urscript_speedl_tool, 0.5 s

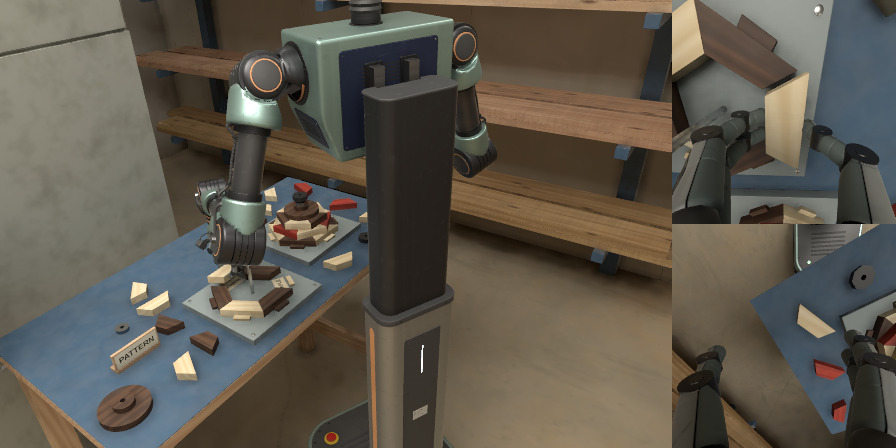R 160 700 1557, 0 100 0, -88 0 -48, 126, tips 0 -75 146, 12 74 147, -12 74 147. L -346 813 1194, 0 100 0, -80 0 60, 36, tips 0 27 145, 12 -26 147, -12 -26 147. Base. Camera 883, -3 50 87, 100 6 0

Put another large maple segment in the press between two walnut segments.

speedl(in_tool([0.000, 0.000, 0.000, 0.00, 0.00, 0.00]), a=5) # right
rq_move(0) # right
set_thumb([0.000, 0.000, 0.000]) # right
set_index([0.000, 0.000, 0.000]) # right
set_middle([0.000, 0.000, 0.000]) # right
speedl(in_tool([-0.001, -0.013, 0.031, 0.02, 0.02, 0.02]), a=5) # left
rq_move(213) # left
set_thumb([0.000, 0.000, 0.000]) # left
set_index([0.000, 0.000, 0.000]) # left
set_middle([0.000, 0.000, 0.000]) # left
set_base([0.000, 0.000, 0.000])
